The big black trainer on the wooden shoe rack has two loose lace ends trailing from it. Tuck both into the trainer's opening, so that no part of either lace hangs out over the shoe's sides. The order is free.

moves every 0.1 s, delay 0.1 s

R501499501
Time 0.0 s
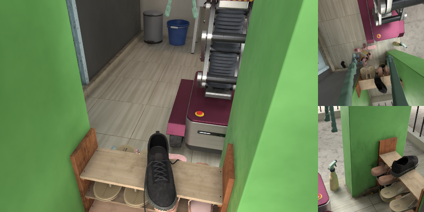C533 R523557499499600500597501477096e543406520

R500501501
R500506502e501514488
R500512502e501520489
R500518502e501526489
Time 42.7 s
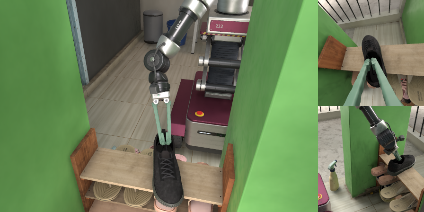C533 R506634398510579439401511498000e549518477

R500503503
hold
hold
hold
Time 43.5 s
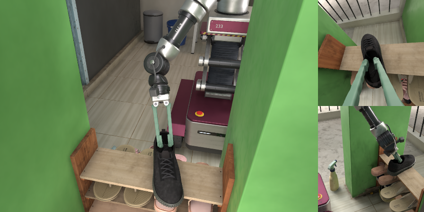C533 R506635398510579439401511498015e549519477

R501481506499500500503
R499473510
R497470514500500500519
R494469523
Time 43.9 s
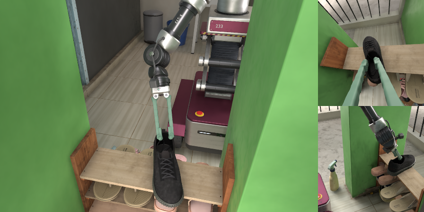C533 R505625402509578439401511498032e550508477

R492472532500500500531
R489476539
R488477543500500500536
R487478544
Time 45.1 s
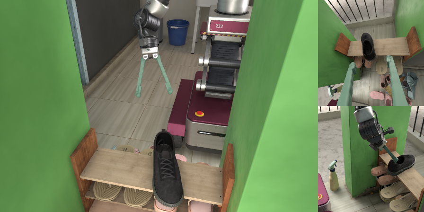C533 R496607432509579439401510498096e544486487

hold
hold
hold
hold
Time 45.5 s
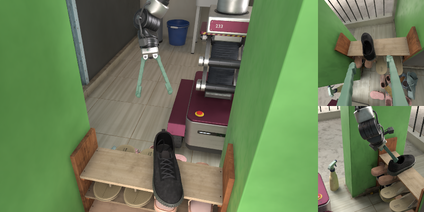C533 R496607432509579439401510498096e544486487

hold
hold
hold
hold
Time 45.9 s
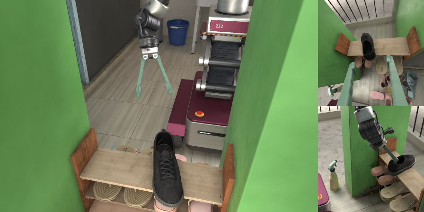C533 R496607432509579439401510498096e544486487

hold
hold
hold
hold
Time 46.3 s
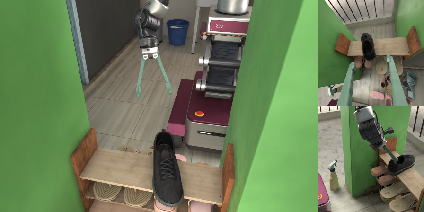C533 R496607431509579439401510498096e544486487

done
